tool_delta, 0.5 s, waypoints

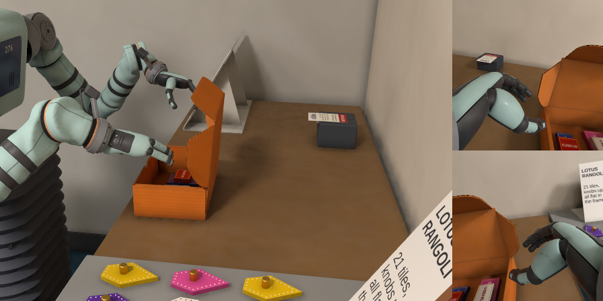R -130 385 909, 38 61 70, 88 0 -47, 43, tips 13 11 104, 18 67 105, 3 68 105. L -99 385 1246, 24 61 -76, -95 0 -30, 43, tips 12 -12 105, 17 -67 105, 3 -67 105. Base. Camera 556, 1 38 92, 100 -2 0

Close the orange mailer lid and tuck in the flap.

R494495489508499495501t500500500i500500500m500500500 L494504489492499506501t500500500i500500500m500500500 B500500500
